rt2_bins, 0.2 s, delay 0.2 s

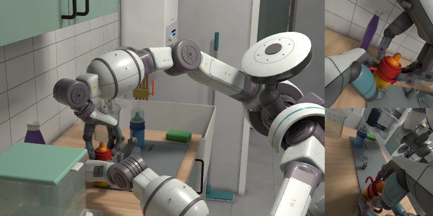R 761 132 123, 1 0 -100, -83 -56 -1, 49, tips 21 22 153, 34 91 154, 9 92 154. L 762 139 48, -9 -85 -52, -100 10 1, 50, tips 22 -21 153, 31 -92 155, 6 -93 155. Base. Camera 658 1563 712, -6 -95 -29, -100 6 2

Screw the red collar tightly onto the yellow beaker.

0 128 128 128 129 128 55 181 128 128 128 128 128 128 128 128 128 128 128 128 128 128 128 178 128 128 128 128 128 128 128 128 128 128 128 128
